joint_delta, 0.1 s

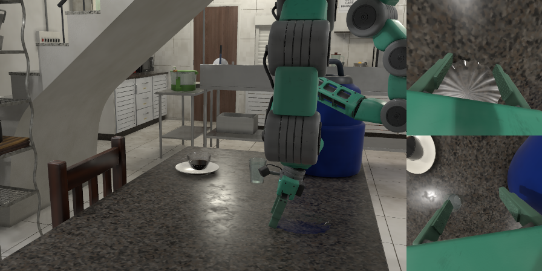R joints 6 -44 29 124 140 107 -19, 334 -297 963, 35 -14 -93, -37 -93 0, 104. L joints -70 -55 29 107 131 101 66, 136 81 801, 28 13 -95, 42 -91 0, 88. Torso joints 397. Base. Camera -382 1086 1283, 60 -77 -21, -79 -62 1

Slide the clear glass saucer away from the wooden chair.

R501500500500501499500500 L463505500498504516527499 B500500500
